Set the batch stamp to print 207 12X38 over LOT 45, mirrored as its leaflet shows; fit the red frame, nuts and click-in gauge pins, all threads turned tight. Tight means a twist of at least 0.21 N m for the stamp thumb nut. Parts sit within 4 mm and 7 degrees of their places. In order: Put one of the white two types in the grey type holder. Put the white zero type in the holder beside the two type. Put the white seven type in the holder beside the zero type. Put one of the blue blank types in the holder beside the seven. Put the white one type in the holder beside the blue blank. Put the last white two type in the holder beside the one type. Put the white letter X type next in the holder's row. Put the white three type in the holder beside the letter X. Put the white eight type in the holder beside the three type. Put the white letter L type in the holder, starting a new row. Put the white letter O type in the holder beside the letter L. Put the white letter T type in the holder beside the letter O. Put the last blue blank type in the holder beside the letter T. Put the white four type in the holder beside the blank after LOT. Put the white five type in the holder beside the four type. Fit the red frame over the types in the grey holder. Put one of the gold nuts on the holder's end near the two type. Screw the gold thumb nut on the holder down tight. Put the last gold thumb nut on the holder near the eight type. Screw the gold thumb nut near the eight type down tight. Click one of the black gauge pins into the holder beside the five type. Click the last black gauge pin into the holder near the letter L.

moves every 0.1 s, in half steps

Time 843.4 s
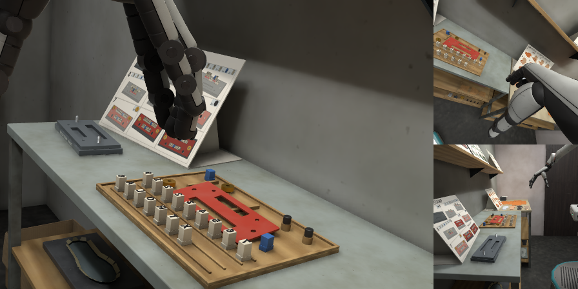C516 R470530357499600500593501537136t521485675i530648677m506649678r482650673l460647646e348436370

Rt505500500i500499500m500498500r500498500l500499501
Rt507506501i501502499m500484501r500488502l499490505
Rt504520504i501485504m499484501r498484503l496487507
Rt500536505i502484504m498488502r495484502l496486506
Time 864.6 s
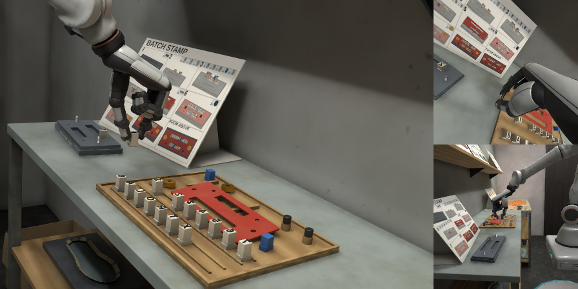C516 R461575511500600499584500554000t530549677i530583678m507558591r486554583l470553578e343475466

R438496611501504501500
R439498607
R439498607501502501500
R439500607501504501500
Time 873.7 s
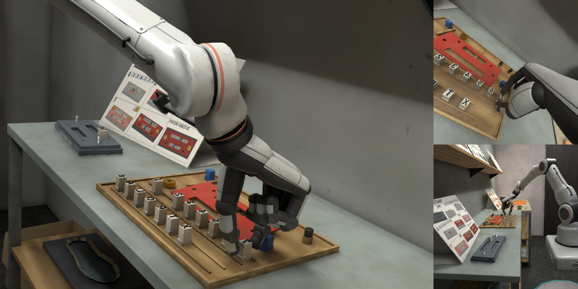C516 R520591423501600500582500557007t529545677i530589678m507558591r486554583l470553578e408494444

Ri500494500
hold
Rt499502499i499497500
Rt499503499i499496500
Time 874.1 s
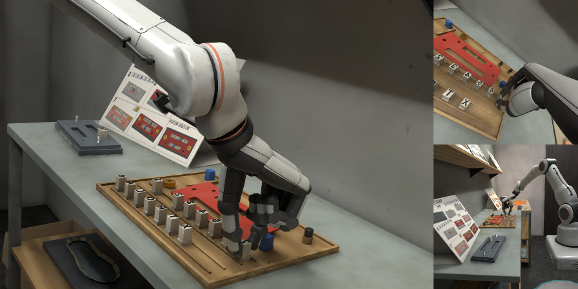C516 R520591424501600500582500557001t529548677i530584678m507558591r486554583l470553578e408494444

Rt499504498i499495499
Ri500494498
Rt501505499
Rt502505499i501496498
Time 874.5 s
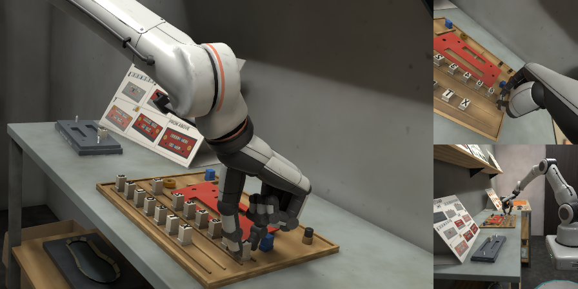C516 R520591424501600500582500557000t529548677i530582678m507558591r486554583l470553578e408494444

hold
hold
R497472500
R495444506
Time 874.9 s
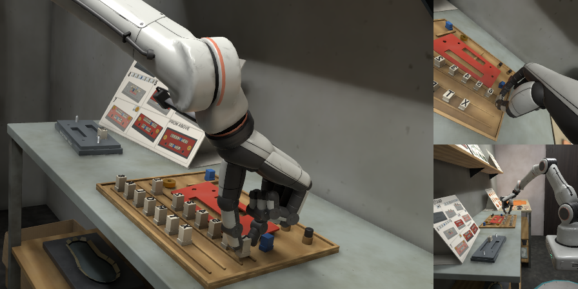C516 R520587423501600500582500557000t530549677i531583678m507558591r486554583l470553578e407494444

R482428529
R462430560
R444452586
R433478604500502500500
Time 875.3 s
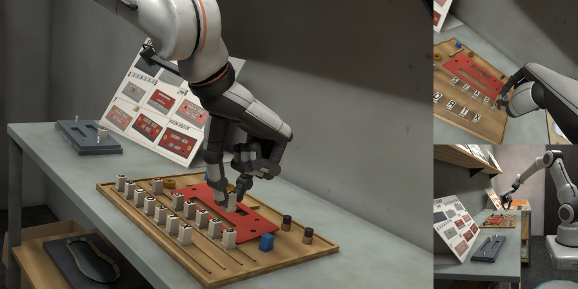C516 R511576438501600500582499557000t530549677i531583678m507558591r486554583l470553578e396485452

R427494614
R425492616501502501500
R425492616
R428494613500502503500
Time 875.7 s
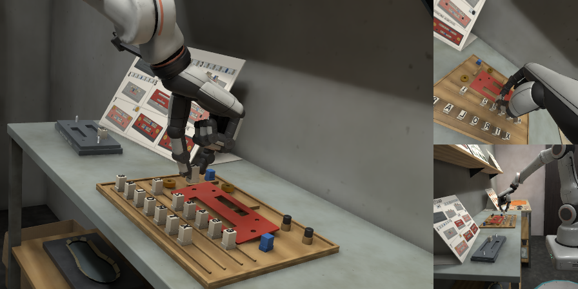C516 R495574463502600499583499555000t530549677i531583678m507558591r486554583l470553578e377476463

R429496611
R428494613501500501500
R428494613503502500500
R427496614
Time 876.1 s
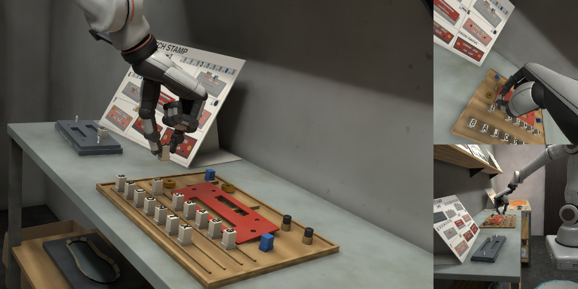C516 R482574484502600499584499554000t530549677i531583678m507558591r486554583l470553578e359474469

R428498610
R427500614503500503500
R429500611503502503500
R429500611
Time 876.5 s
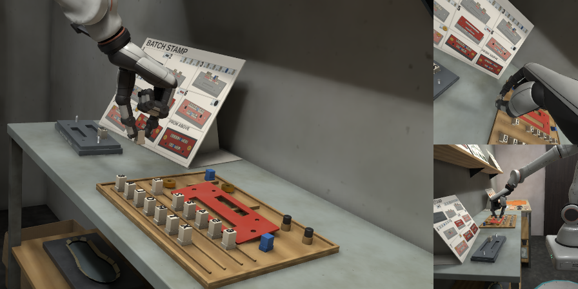C516 R464574511501600499585500553000t530549677i531583678m507558591r486554583l470553578e345475467

R427502614501502501500
R427502614
R428502616
R428504616503502503500
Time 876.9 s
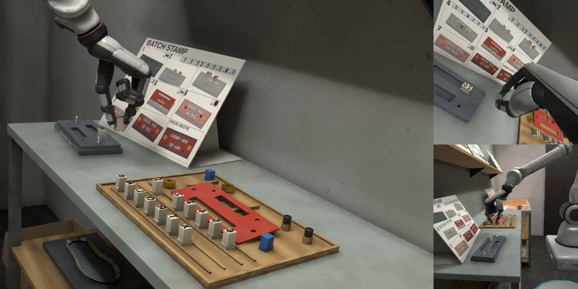C516 R451574533502600498586500552000t530549677i531583678m507558591r486554583l470553578e342475459

R428504613
R429508611504502501500
R437520600
R450534579503502503500
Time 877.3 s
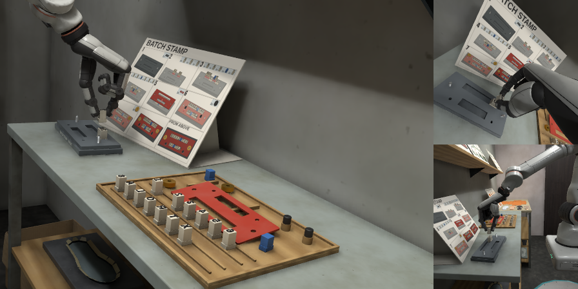C516 R434578559502600498586499550000t530549677i531583678m507558591r486554583l470553578e350474460

R475544537
R497546503
R507528490
R504508493
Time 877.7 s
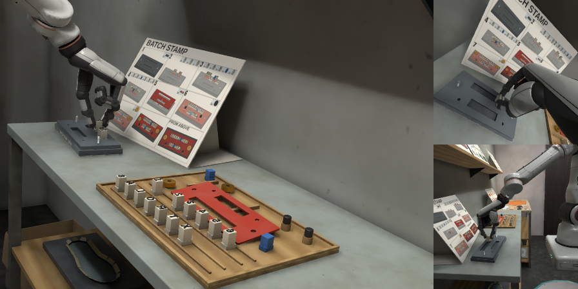C516 R433585561501600499587500550000t530549677i531583678m507558591r486554583l470553578e354474464

hold
hold
hold
hold
R503500497
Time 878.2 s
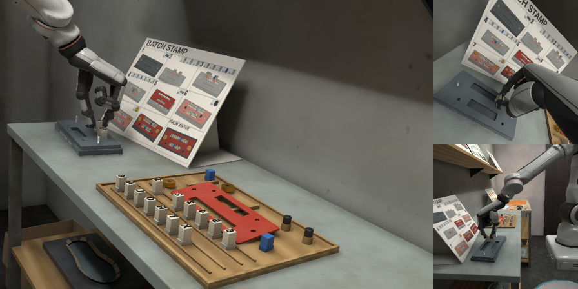C516 R433585561501600500587499550000t530549677i531583678m507558591r486554583l470553578e354474464

hold
R501500496
hold
hold
hold
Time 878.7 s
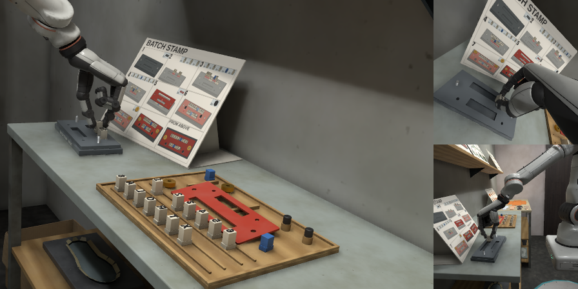C516 R433585560501600500587499550000t530549677i531583678m507558591r486554583l470553578e353474464

R503502500497500500500
R504504501494500503500
R504506501
R504508498
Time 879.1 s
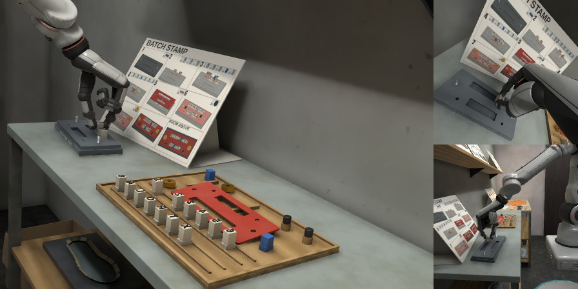C516 R434587561499600497587502550000t530549677i531583678m507558591r486554583l470553578e355474466

R501508499
R500508497
R500508497
R501506496
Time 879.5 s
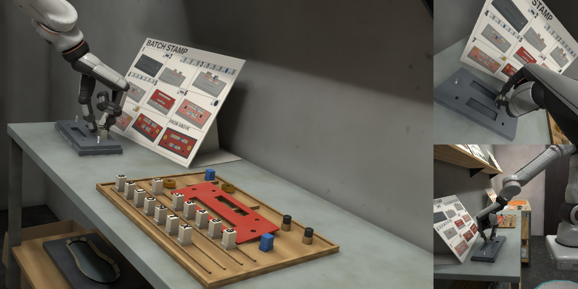C516 R434588560499600497587502550000t530549677i531583678m507558591r486554583l470553578e356474467

hold
hold
hold
Rt503493500i500507500
Rt505490500i499507500
